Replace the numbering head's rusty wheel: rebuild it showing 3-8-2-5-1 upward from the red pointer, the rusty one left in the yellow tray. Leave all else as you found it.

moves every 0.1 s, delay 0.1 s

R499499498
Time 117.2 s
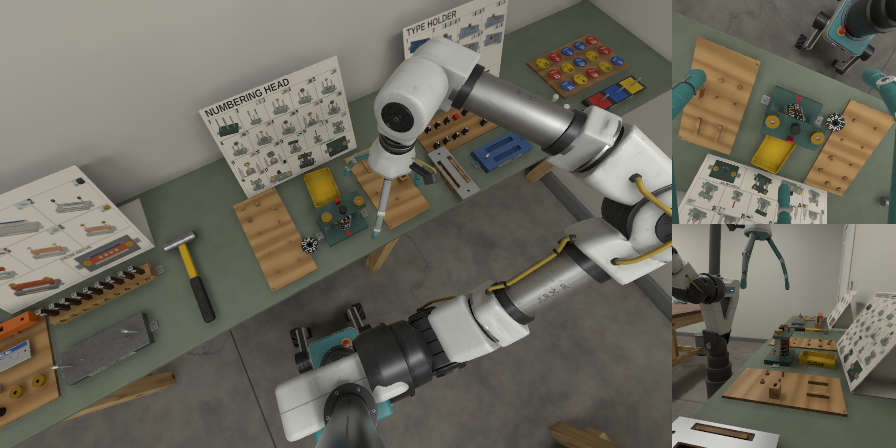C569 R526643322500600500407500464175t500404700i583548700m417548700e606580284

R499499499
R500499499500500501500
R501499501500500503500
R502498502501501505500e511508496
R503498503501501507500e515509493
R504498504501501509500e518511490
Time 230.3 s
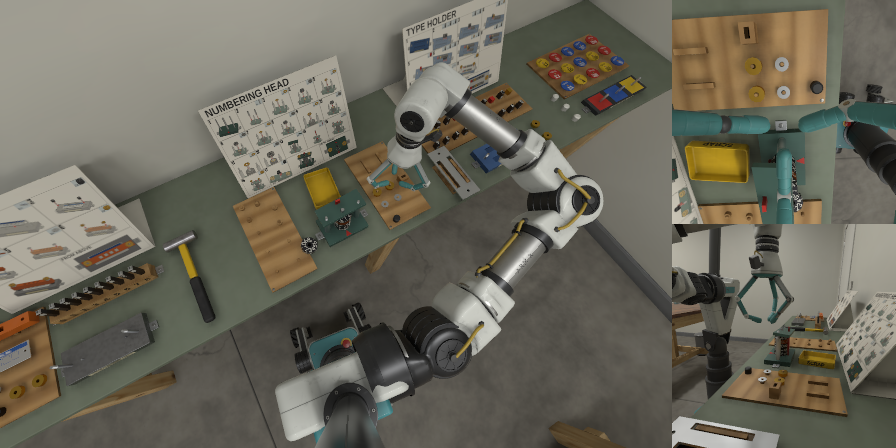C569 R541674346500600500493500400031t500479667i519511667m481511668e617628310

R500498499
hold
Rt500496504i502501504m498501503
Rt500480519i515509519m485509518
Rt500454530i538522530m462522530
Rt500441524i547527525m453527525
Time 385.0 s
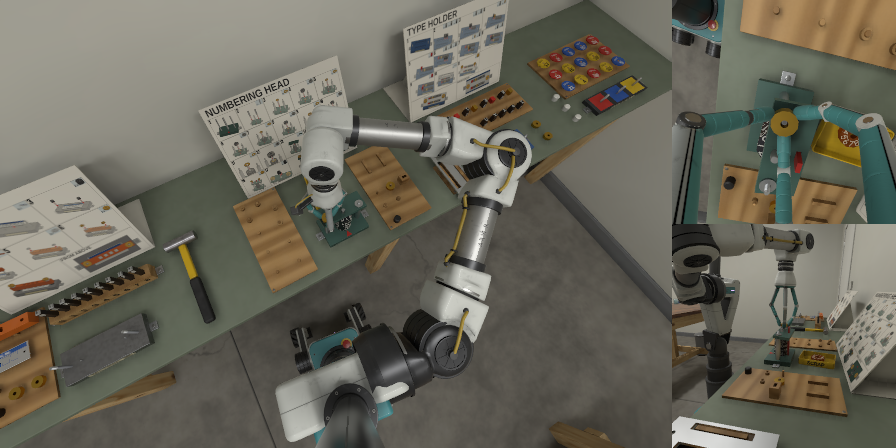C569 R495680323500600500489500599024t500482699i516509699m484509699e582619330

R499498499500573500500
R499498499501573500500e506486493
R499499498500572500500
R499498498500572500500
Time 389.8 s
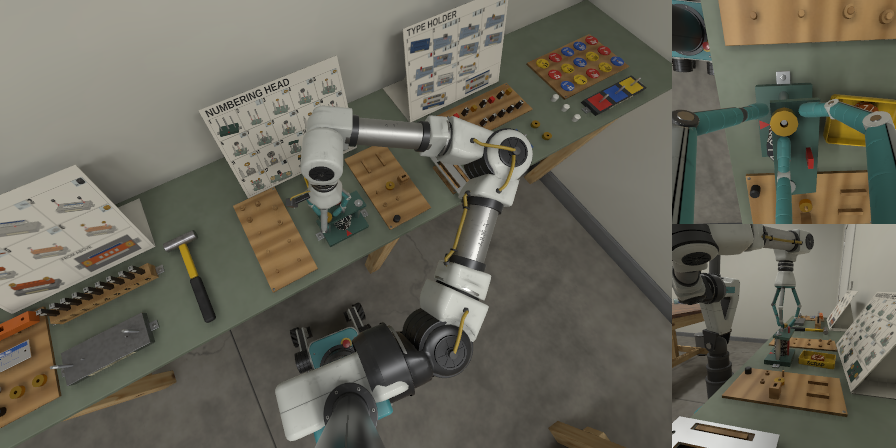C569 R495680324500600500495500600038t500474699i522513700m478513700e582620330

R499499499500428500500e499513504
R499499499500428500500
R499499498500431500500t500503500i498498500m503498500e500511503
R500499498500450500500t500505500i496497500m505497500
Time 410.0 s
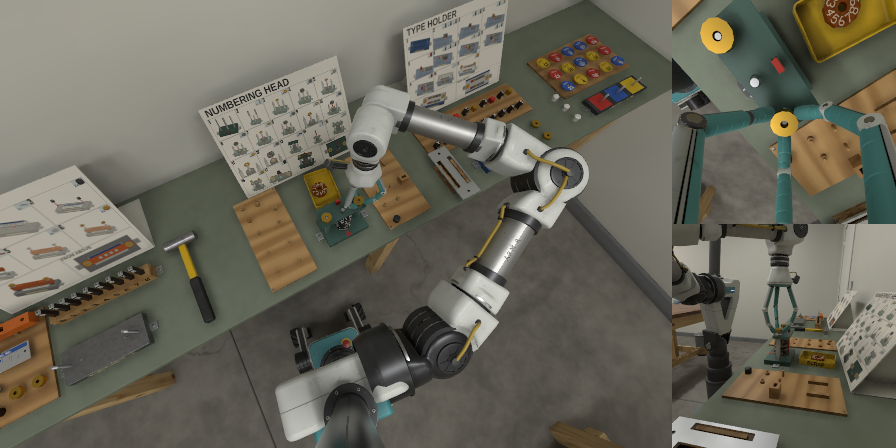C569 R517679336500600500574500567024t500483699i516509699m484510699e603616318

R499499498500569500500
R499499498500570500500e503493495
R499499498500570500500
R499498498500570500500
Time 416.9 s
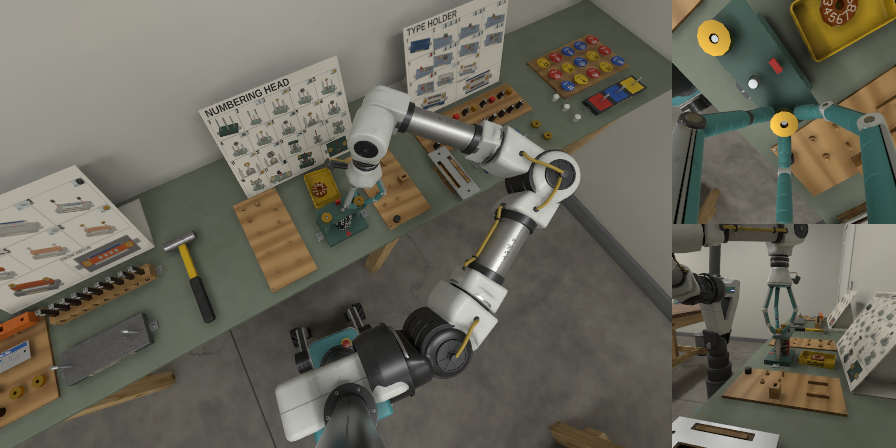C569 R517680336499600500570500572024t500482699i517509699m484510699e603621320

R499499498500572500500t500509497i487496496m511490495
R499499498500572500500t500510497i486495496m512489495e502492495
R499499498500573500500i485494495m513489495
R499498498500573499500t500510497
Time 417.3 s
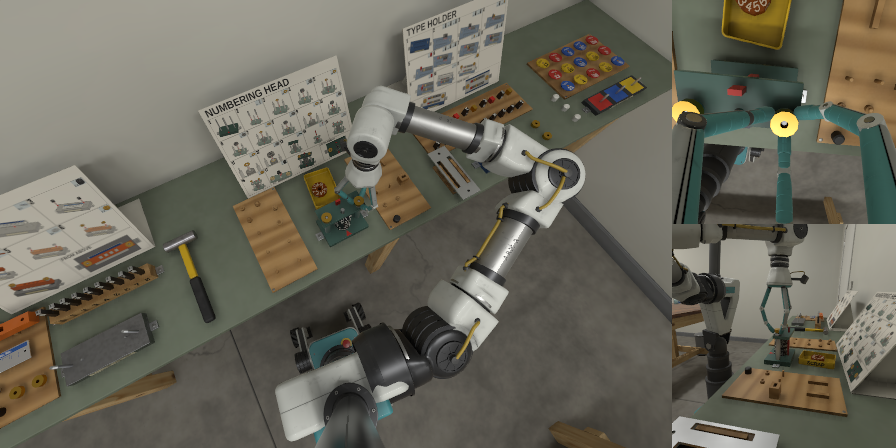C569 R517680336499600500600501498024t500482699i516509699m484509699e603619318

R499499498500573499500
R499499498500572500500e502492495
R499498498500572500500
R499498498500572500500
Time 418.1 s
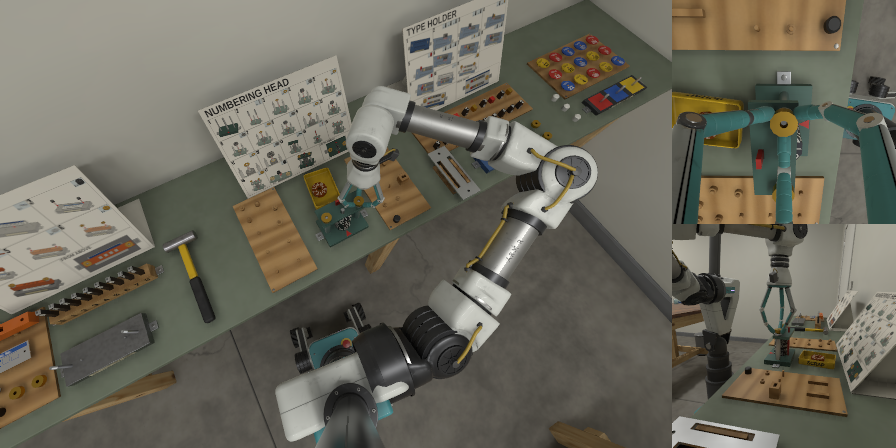C569 R517680336500600500478500402023t500482699i516509699m484509699e603612316

R499499498500572499500e502492495
R499499499500572499500i486496496
R498499499500572500500
R499499499500573500500e502492494
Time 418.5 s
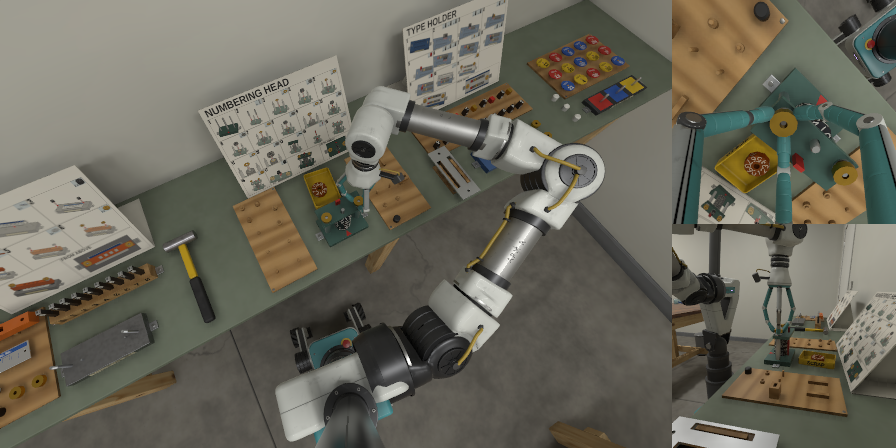C569 R517680336501600500419500441023t500482699i516509699m484509699e603610315

R499499499500561500500t500505499i493498498m507495498
R499498499500539500500t500499500i500499500m500500501
Ri501500500m499500500
Rt500499500i501501500m499501500
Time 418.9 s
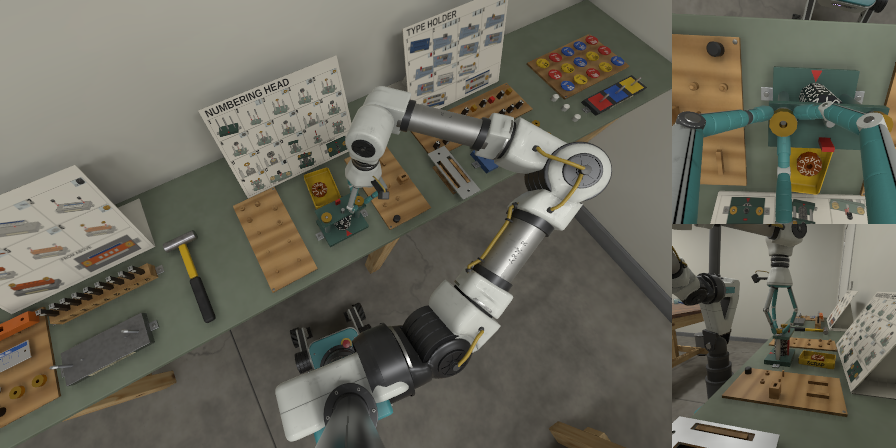C569 R517680336500600499400500501027t500480699i517509699m483510700e603606313

R499499499500489500500t500499500i501502500m498501500
R499499498500466500500t500498500i502502500m498501500
R499499498500445500500t500496500i503503500m496502500e503509503
R500499498500433500500t500496500i503502500
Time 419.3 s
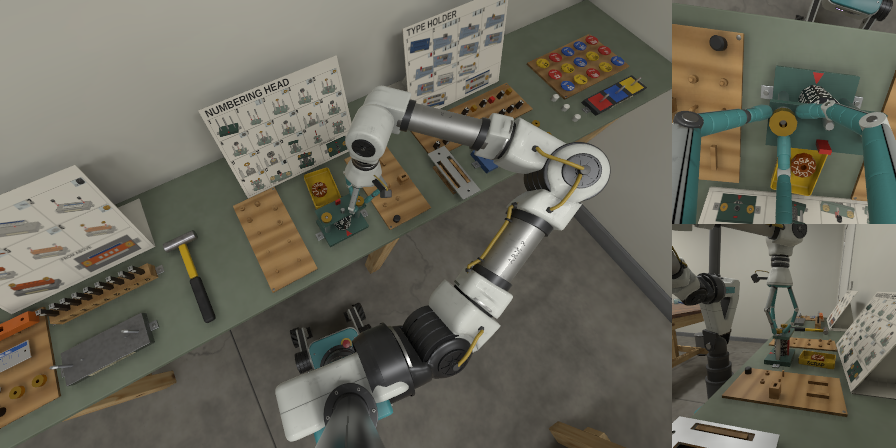C569 R517680336500600499404500473033t500477699i520511699m480511700e603608314

R500499499501429500500
R499499499501428500500e503512504
R499499499501428500500
R499499498500428500500
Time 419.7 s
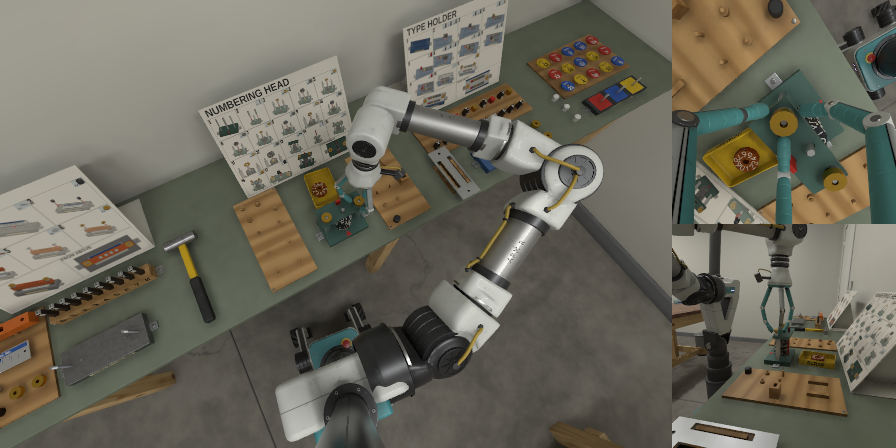C569 R517680336500600500454500411037t500475699i522512699m478512700e603611315

R499499498500427500500e504511503
R500499499500427500500
R499498499500428500500
R499499498500428500500e503511503
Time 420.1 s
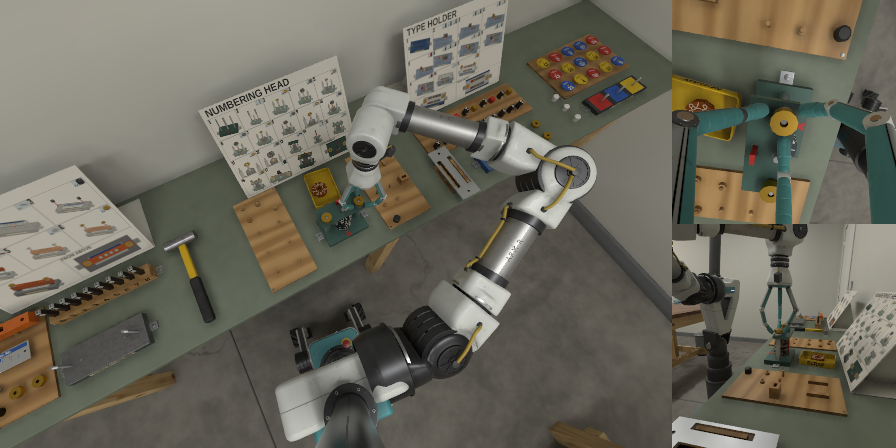C569 R517680336500600500525500403037t500475699i522512699m478512700e603614317

R499499499500428500500
R500499499500428500500
R500498499501428500500e504511502
R500499499501428500500
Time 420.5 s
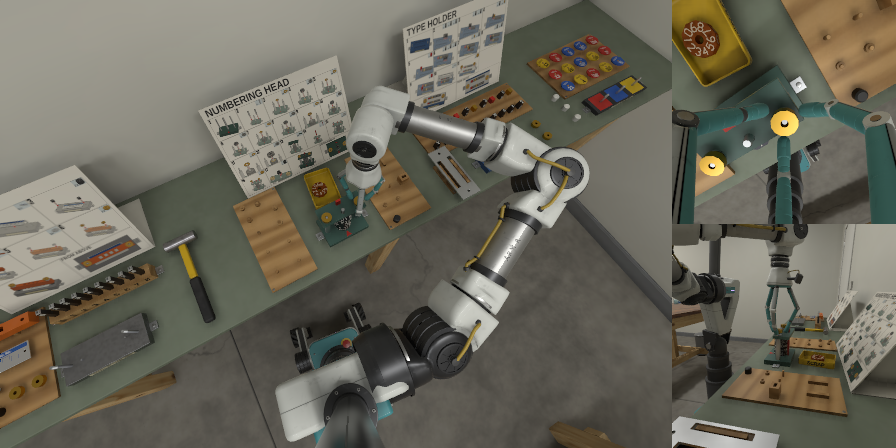C569 R517680336500600500588500452037t500475699i522512699m478512700e603617318

R499499498500427500500e503507501
R499499498500427500500
R499499499500428500500
R499499499500428500500e503510502
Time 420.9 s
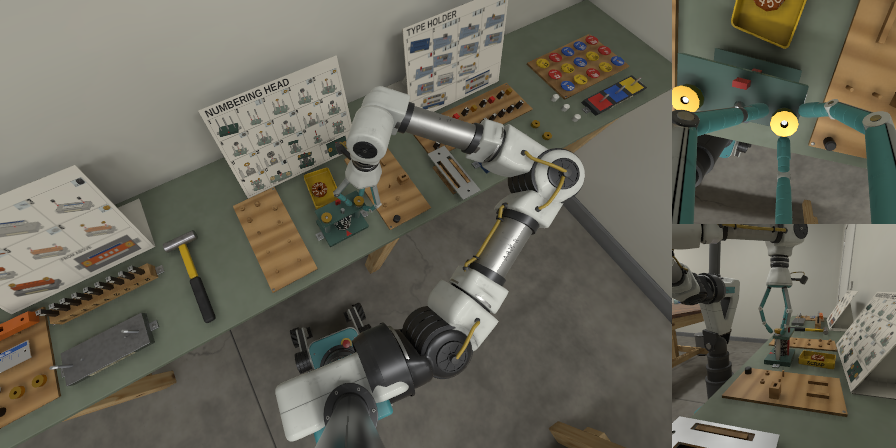C569 R517680336500600500594500533037t500475699i522512699m478512700e603619319

R500499498500428500500
R499498498500428500500
R499499498500428500500e501509502
R499499499500428500500
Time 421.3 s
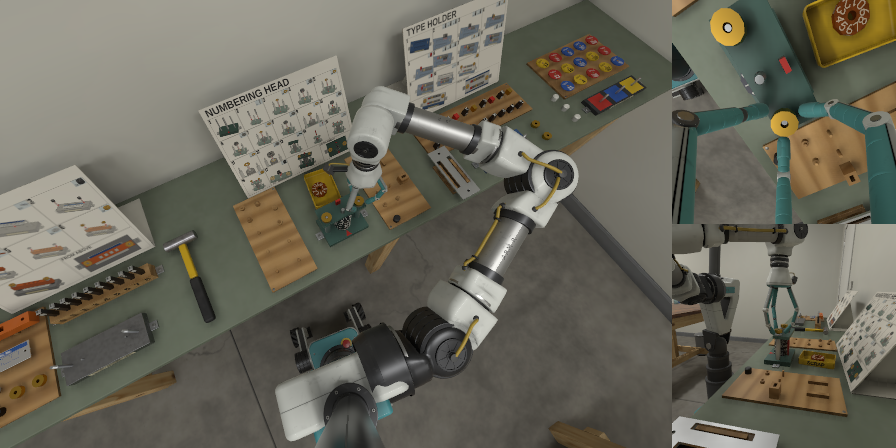C569 R517680336500600500540500592037t500475699i522512699m478512700e603622320

R499499499500427500500e501506501
R499498499500427500500
R500499498500427500500
R500499498500428500500e502508501
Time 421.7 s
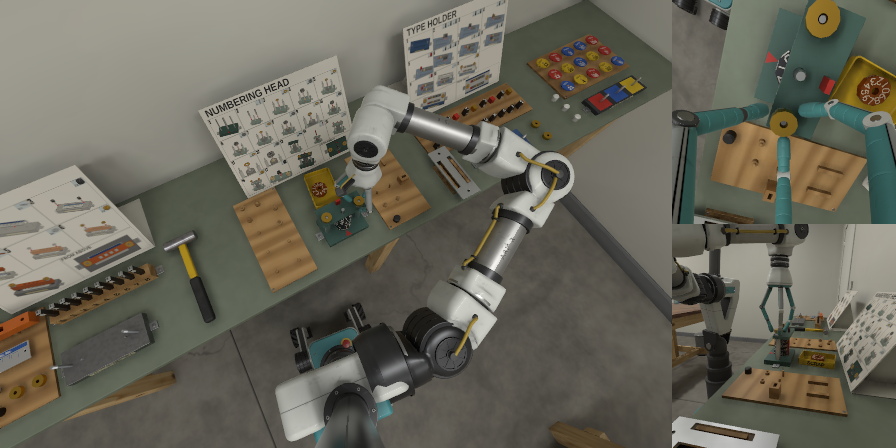C569 R517680336500600500450500587037t500475699i522512699m478512700e603625321

R499499499500440500500t500505500i496498500m506497499
R499499499500461500500
Rt500505500i496498500m505497500
Rt500505500i496498500m501500500
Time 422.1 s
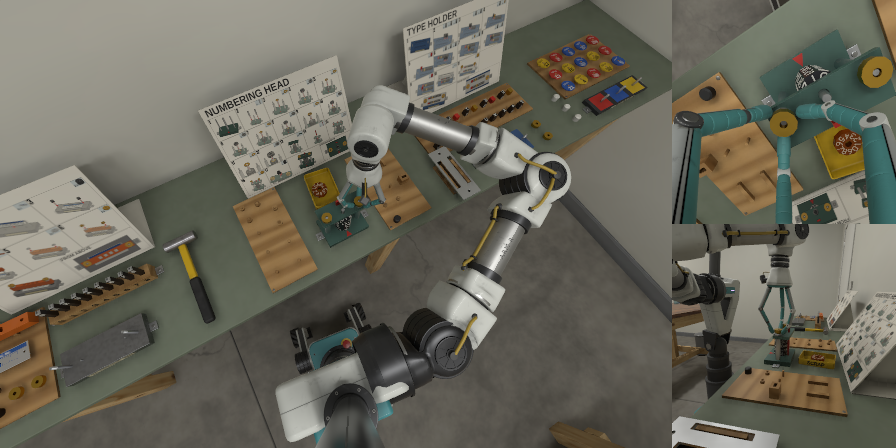C569 R517680336500600499413500549028t500479700i518510699m482510700e603626321

Rt500500499i496498500m500501500
Rt500499500i496497500
Rt500505499i496497499m507496498
Rt500510498i492495497m512493496
R500499499500504500500m511494497
R499499499500523500500i490495496
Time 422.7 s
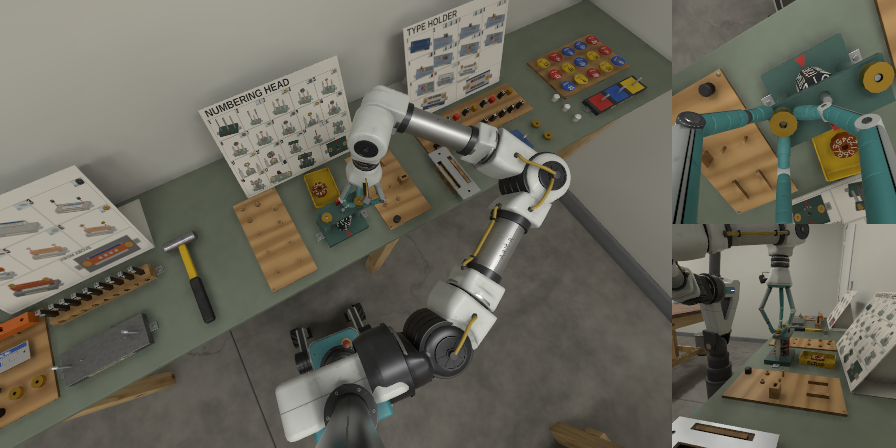C569 R517680336500600499412500548025t500481699i515509700m483509699e603626321

R499498498500545500500e503498497
R499498498501562499500
R499498498501569499500e503493496
R499499498500572500500
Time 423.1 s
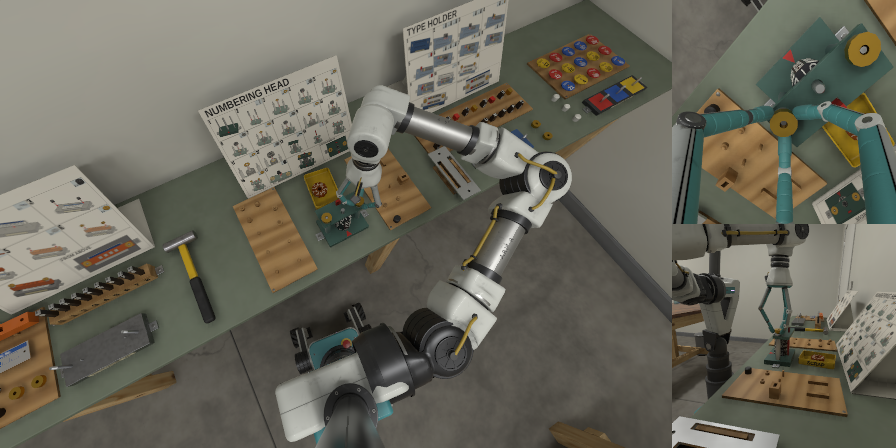C569 R517680336500600499437500578024t500481699i516508699m484510700e603625321

R500499499500572500500
R500499499500573500500i489497497m509491496e505494495
R500499499500573500500
R500498498500573500500i488498496m509490496
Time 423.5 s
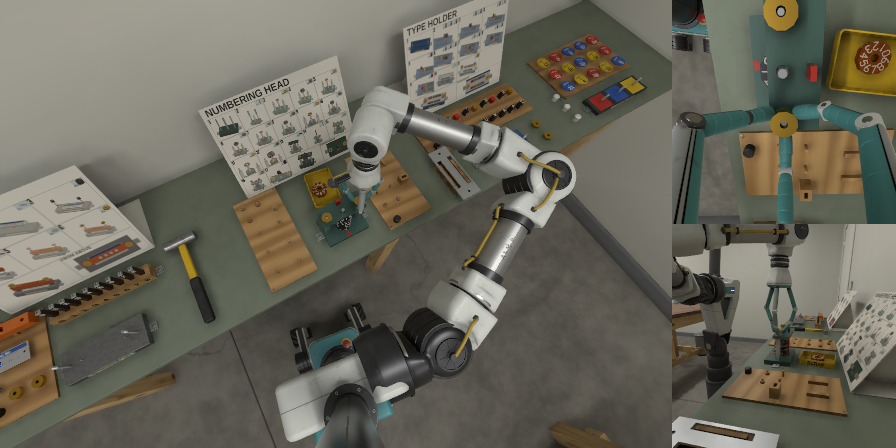C569 R517680336500600500525500597024t500482699i516508699m485511700e603622320

R500499498500572500500e504494495
R500499498500572500500
R500498498501572500500t500509497i486497496m510489496
R500498498500573500500t500510497i485496496m512489495e501494496
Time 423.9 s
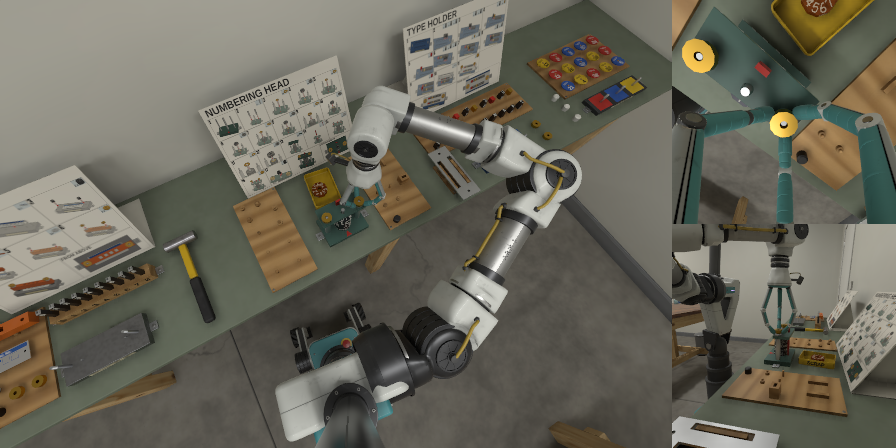C569 R517680336500600500583501556024t500482699i516508699m484511700e604620319

R499499498500573500500t500511497i484496495m513488495
R499499497500573500500
R499499497500572500500i484497495e501493496
R499498497500572499500
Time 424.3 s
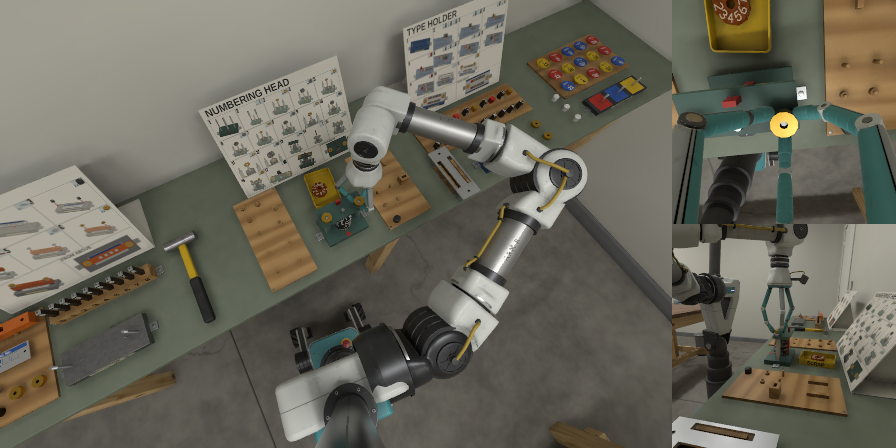C569 R517680336500600500594501467023t500482699i515508699m484510700e604617318

R499498497500572499500
R499498497500573500500e500493496
R499499498500573500500
R498498498500572500500e501491495
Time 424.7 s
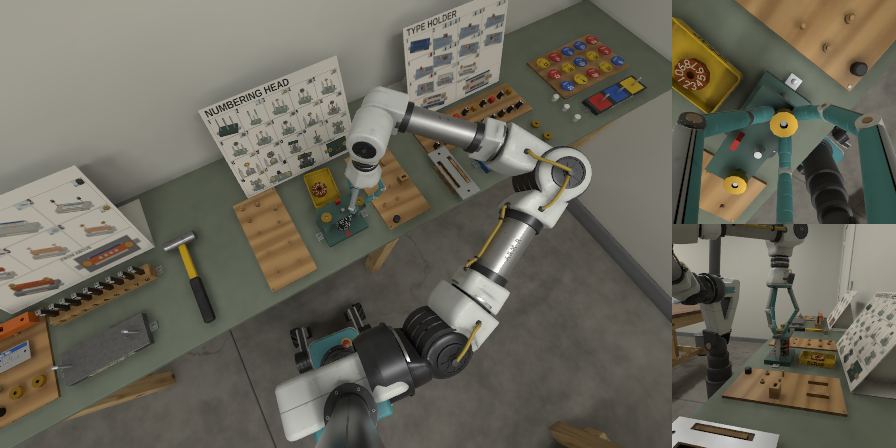C569 R517680336500600500549500413023t500482699i515508699m484510700e603615317

R498498498500572500500
R498499498500572500500
R498499498500573500500e502493495
R498499498500573500500
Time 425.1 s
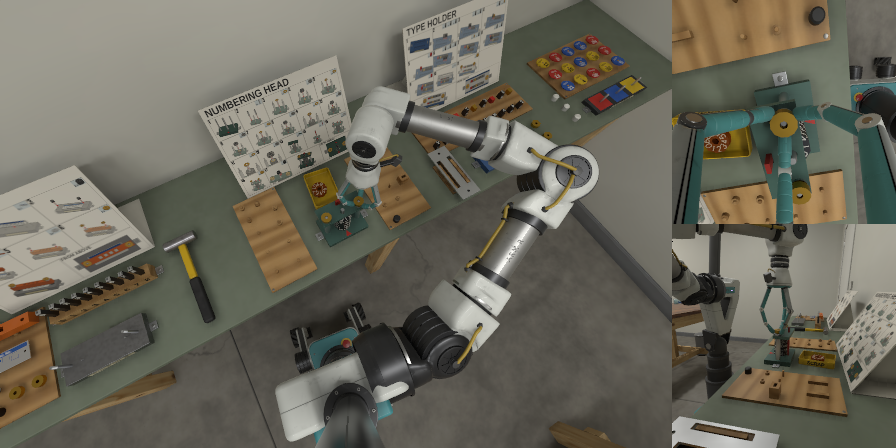C569 R517680336500600500469500405023t500482699i515508699m484510700e603612316

R498498499500573500500i484498495
R498498499500572500500e501491494
R498498499500569500500t500508498i488499497m510491496
R498499499500550500500t500503499i496499499m504497499
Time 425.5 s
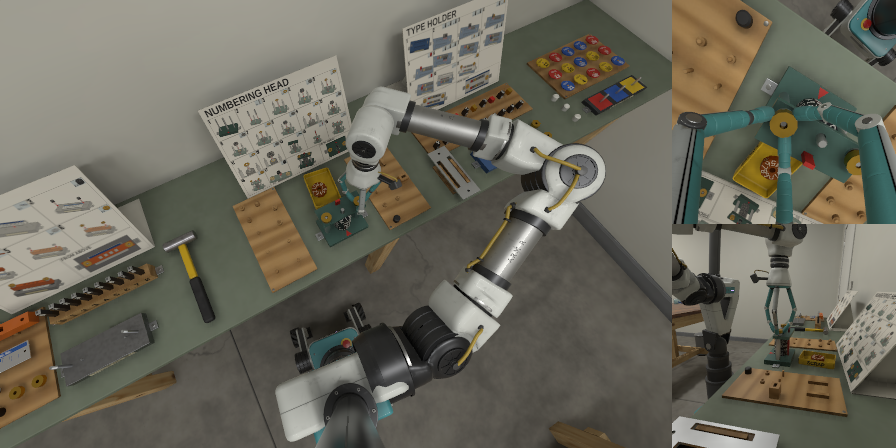C569 R517680336500600499405500469024t500482699i515509699m484510700e602608314

R498499499500528500500t500499500i501500500m500501500
R499499499t500499500m499501500
R499499499500499500500t500499500i501501500m498500500
R499499499501477500500t500498500i502502500m498501500
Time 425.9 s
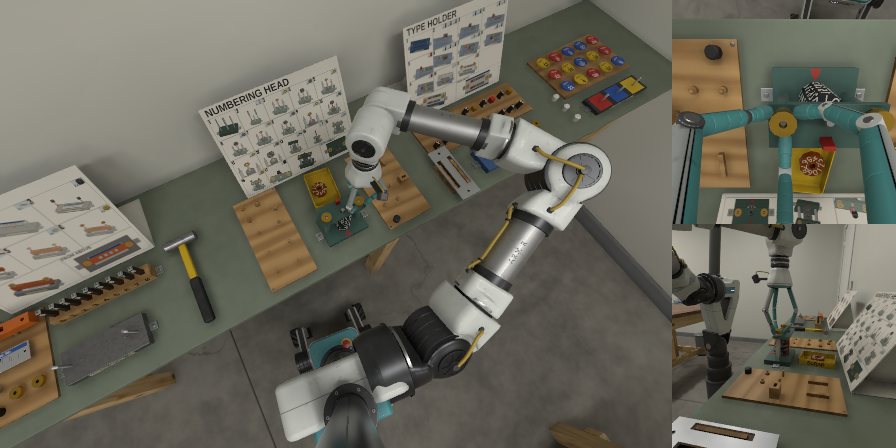C569 R517680336500600499400500502027t500480700i517509699m483511700e602607313

R500499499501454500500t500495500i505504500m495502500e503508502
R500499499500437500500t500495500
R500499499500431500500t500498500
R499498499500429500500e504512504
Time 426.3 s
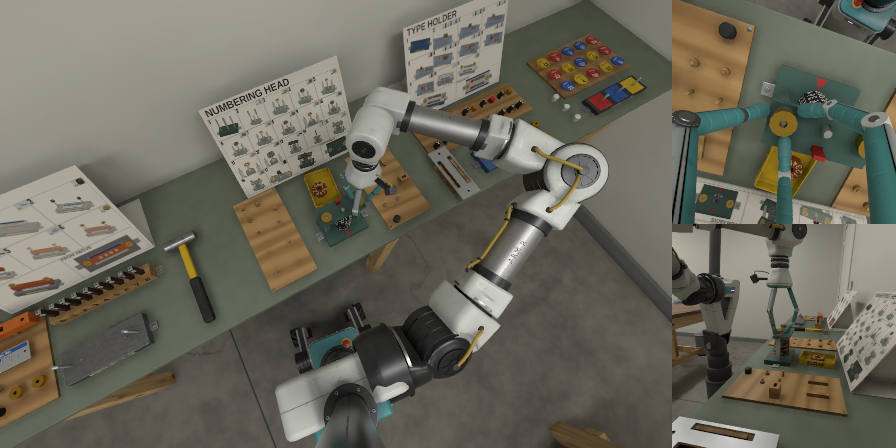C569 R517680336500600500411500454038t500474700i521513700m478513700e603610315

R499499498500428500500
R499499498500428500500
R499499498500428500500e504511503
R500499499501428500500
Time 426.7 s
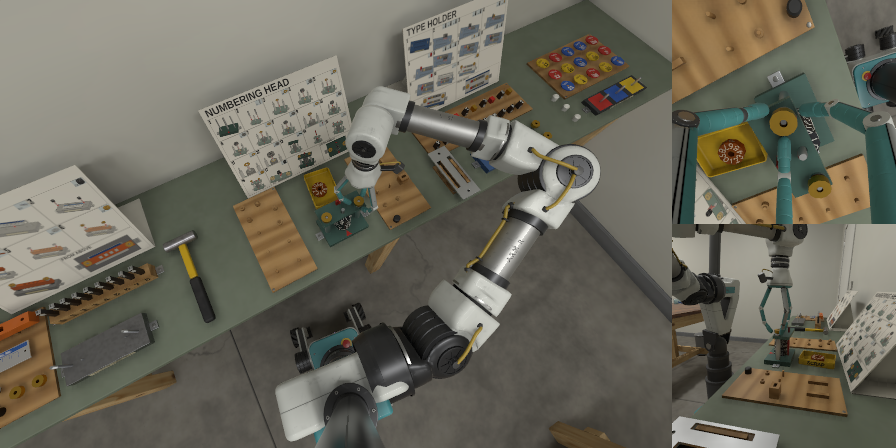C569 R517680336500600500464500407038t500475700i522513700m478513700e603612316

R500498499501427500500
R499498498501427500500e504510502
R499499498500428500500
R499499498500428500500
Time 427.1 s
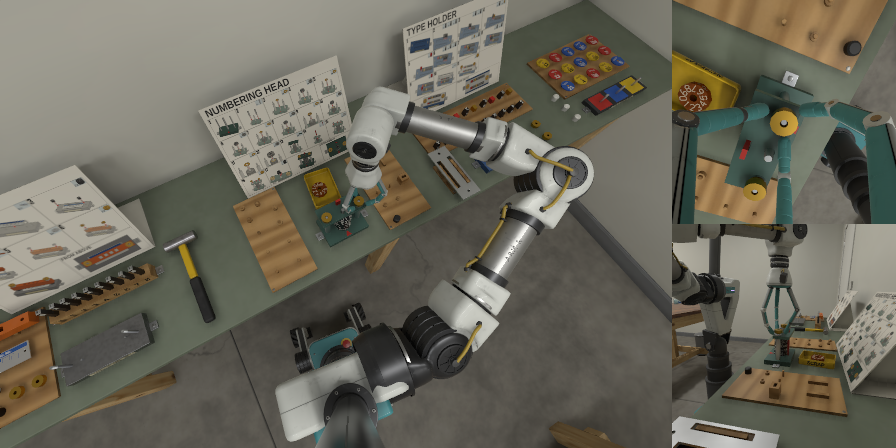C569 R517680336500600500544500410038t500475700i522513700m478513700e603615317

R499499499500428500500e502511503
R500499499500428500500
R500499499500428500500e503508501
R500499498500428500500
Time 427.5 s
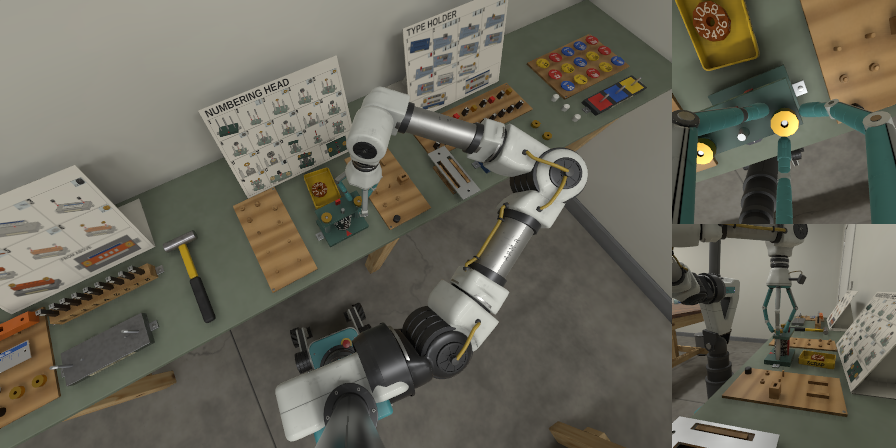C569 R517680336500600500596500472038t500475700i522513700m478513700e603618318

R499499499500427500500
R499498499500427500500e502509502
R499499499500428500500
R499499499500428500500
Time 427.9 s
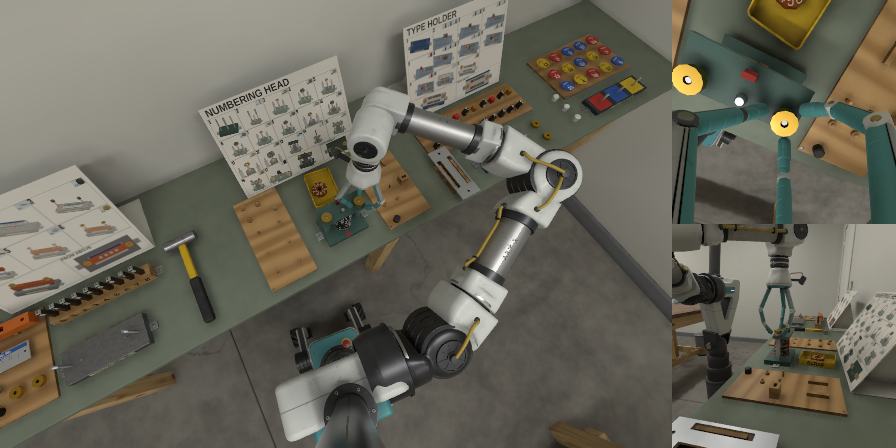C569 R517680336500600500586500552038t500475700i522513700m478513700e603621319

R499499498500428500500e502509502
R499499499500428500500
R499498498500428500500e503507501
R500499498500428500500
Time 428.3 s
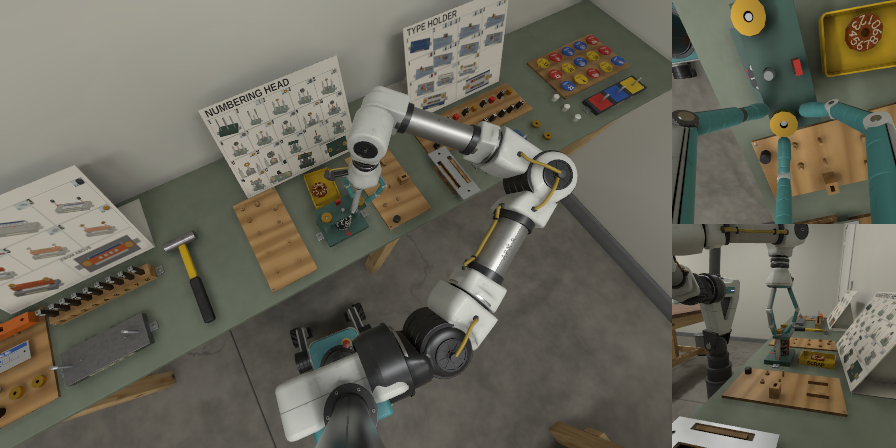C569 R517680336500600500510500599038t500475700i522513700m478513700e603624321

R499499499500427500500e501506501
R499499499500427500500
R499498499500431500500t500503500i498498500m503498500
R499499498500450500500t500505500i496497500m505497500
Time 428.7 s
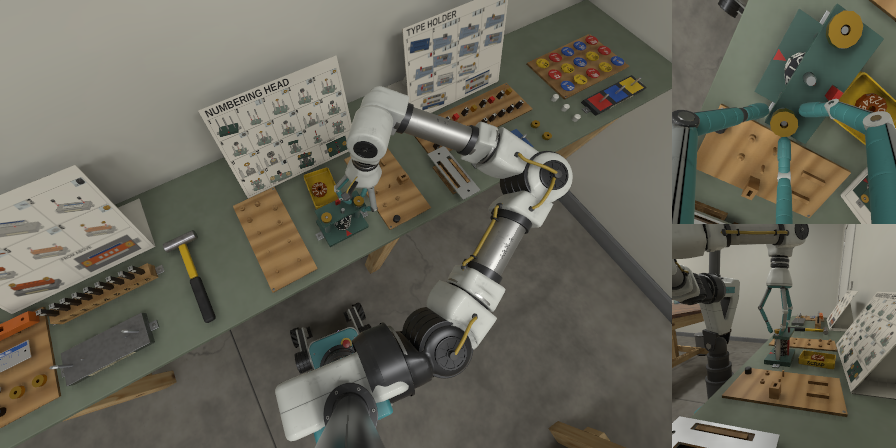C569 R517680336500600500441500581038t500475700i522513700m478513700e603625321

R500499498500472500500t500505500i496497500m505497500
Rt500505500i496498500m505497500
Rt500505500i496498500m501499500
R499499499t500501500i496498500m501499499
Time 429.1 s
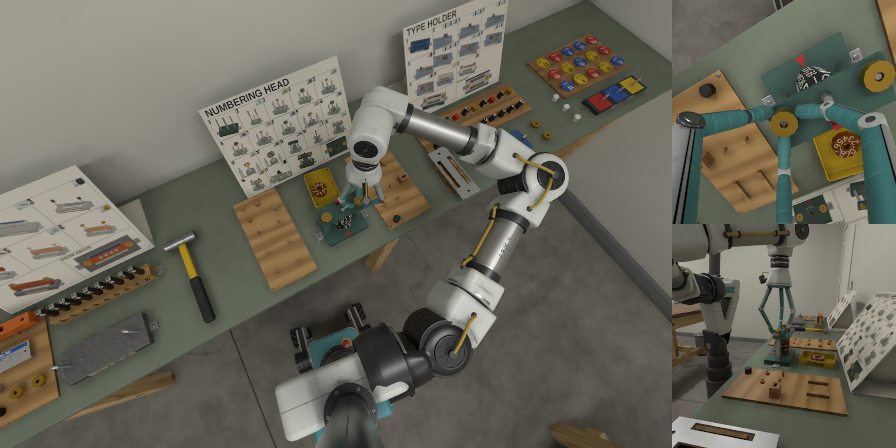C569 R517680336500600499412500548027t500481700i517510700m482510700e602627322

Rt500503499i497499499m505497498
Rt500507497i493496497m511494496
Rt500510497i490494496m513493496
R499499498500512500500
R499498498500534500500t500508498m511494497e504496496
